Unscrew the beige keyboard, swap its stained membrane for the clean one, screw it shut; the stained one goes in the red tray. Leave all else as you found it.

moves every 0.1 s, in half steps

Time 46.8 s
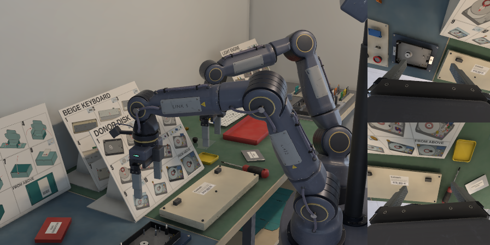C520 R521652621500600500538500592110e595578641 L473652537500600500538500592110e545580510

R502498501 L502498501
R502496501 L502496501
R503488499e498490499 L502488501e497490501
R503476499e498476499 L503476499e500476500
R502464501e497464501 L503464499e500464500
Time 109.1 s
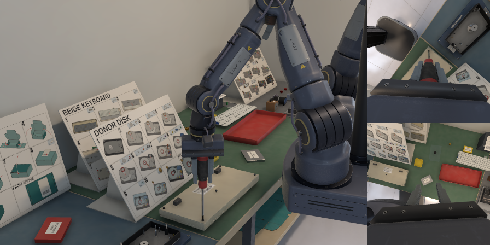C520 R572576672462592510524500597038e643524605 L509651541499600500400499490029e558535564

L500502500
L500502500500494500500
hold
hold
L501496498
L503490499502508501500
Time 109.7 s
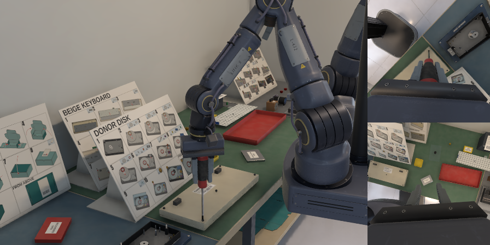C520 R571576672462592510524500597038e643524605 L509650541500600500401500485029e558536566

L503490499502548501500
L503496499500594500500
L504498497499616502500
L502498496499622502500
L502498496500620500500
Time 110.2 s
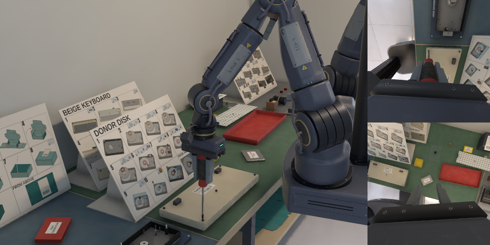C520 R572576672462592510524500597038e643524606 L510650541499600500426499568029e557530552

L501498498498622499500
L501498498499624502500e491488443
L502498496500622500500
L502498496500622500500
L501498498500620500500
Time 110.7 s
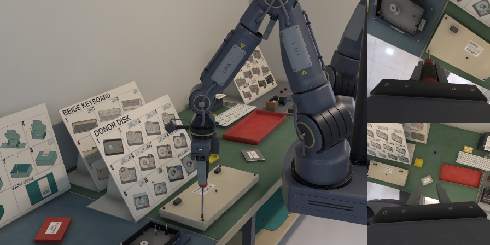C520 R572576672462592510524500597038e643524606 L510650540500600500519500598029e554527536

L501500498499622502500
L501500498499620502500
L501498498500620500500e491502463
L501498498500622500500
L500498500499620502500
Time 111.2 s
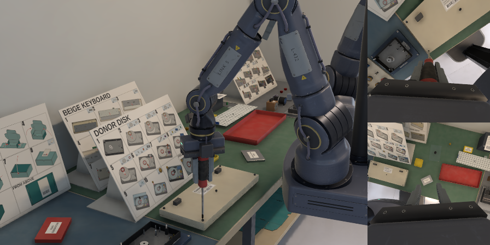C520 R571576672462592510524500597038e643524606 L509650540500600501597500526029e551527524

L500498500499622502500
L500498500498620499500
L500498500500622500500
L500498500500622500500
L502500501499622502500
